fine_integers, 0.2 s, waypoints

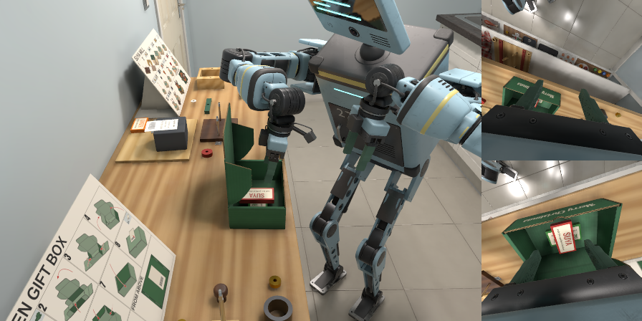R 522 -47 116, 16 -15 -98, 73 69 2, 85. L 406 146 185, 19 -12 -97, 55 83 1, 70. Base. Camera 1161 546 729, -56 -62 -56, -72 69 -4
52155,-4671,11633,11630,26876,-1031,8476,40604,14642,18498,8446,27966,-827,7017,0,0,0

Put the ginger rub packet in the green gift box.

43766,-9101,12633,11612,26958,-1085,10988,40624,14631,18566,8351,27951,-775,7017,-12,27,-2
